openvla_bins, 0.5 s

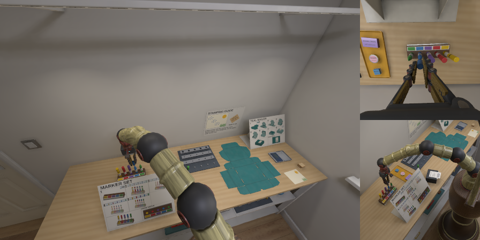R -351 312 974, -1 79 61, -96 15 -22, 16. Base. Camera 1017, 1 -80 -60

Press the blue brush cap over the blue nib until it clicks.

128 141 137 128 128 128 0 128 128 128
